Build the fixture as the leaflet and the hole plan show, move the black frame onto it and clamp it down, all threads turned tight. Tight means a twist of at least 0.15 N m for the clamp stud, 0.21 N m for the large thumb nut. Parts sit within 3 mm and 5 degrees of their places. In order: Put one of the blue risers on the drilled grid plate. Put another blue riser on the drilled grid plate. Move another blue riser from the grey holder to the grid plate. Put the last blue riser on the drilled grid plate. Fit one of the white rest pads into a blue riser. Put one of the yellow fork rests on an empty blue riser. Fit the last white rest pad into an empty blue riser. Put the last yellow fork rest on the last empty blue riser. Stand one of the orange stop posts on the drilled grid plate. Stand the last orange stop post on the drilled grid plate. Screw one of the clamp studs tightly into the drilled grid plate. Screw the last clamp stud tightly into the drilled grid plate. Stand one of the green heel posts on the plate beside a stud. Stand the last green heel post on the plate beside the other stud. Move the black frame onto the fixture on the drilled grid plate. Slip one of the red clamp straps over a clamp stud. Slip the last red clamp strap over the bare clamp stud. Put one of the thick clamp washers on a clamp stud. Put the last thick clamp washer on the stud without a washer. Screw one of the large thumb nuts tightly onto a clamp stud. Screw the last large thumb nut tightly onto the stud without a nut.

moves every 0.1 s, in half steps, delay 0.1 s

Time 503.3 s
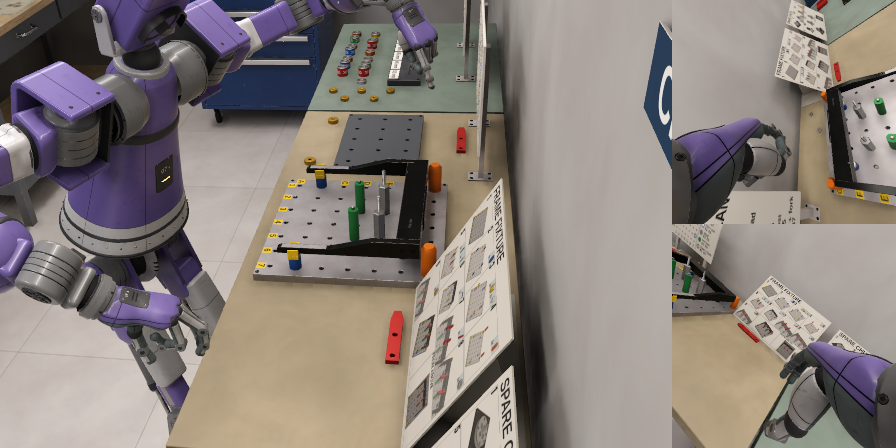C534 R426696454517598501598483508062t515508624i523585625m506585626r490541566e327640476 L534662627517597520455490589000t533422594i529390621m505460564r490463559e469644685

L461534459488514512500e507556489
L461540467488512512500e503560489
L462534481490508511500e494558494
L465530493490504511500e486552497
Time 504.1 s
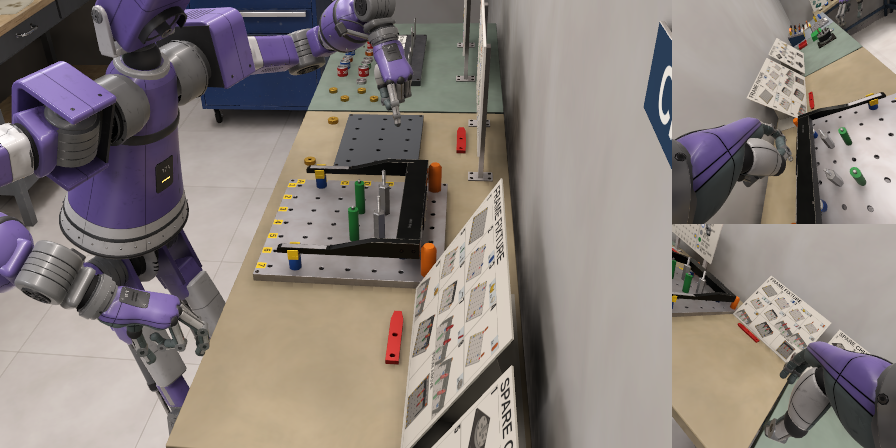C534 R426696454517598502598483508062t515508624i523585625m506585626r490541566e327639476 L518677615505600504469498595000t533422594i529390621m505460564r490463559e468668682

L483516510496498505500e483522503
L486512508498498504500e485518502
L490508506499498503500e489512502
L494506506e492506502
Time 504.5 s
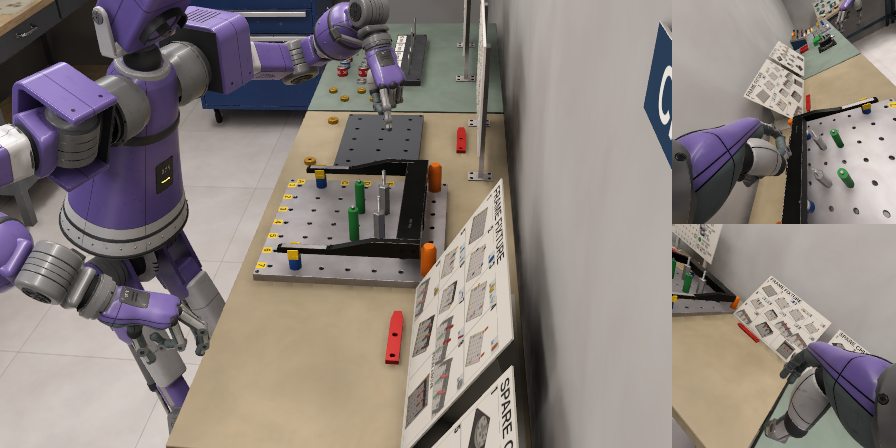C534 R426696454517598501598483509062t515508624i523585625m506585626r490541566e327639476 L513680617501600500467500594000t533422594i529390621m505460564r490463559e464673682

hold
hold
hold
L511514526498490501500
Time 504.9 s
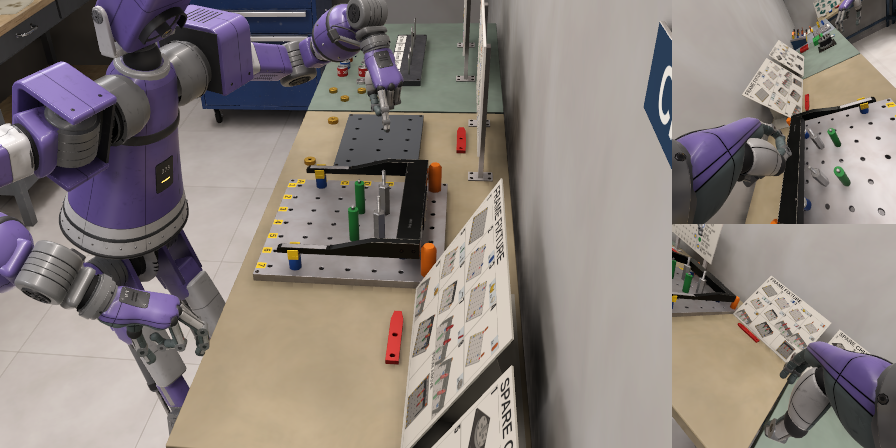C534 R426696454517598502598483508062t515508624i523585625m506585626r490541566e327639476 L513681618500600500467500594000t533422594i529390621m505460564r490463559e463674682

L522530555498482501500
L527540575499476498500
L532544586499472498500
L535550591499470498500
